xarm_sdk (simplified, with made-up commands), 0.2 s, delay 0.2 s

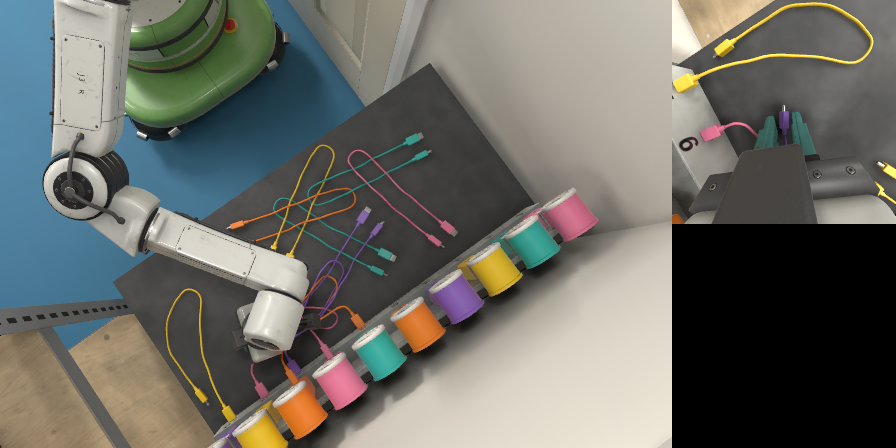R 871 -237 30, -2 -35 -94, -96 26 -8, 24. Base. Camera 877 -49 1124, -8 6 -100, 58 81 0
arm.set_servo_cartesian([870.7, -237.0, 29.5, -175.1, -19.9, -106.8])
arm.set_gripper_position(214)
base.move(0.0, 0.0, 0.0)

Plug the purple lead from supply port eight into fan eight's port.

arm.set_servo_cartesian([871.0, -238.6, 23.5, -175.0, -20.0, -106.8])
base.move(0.1, 0.0, 0.0)
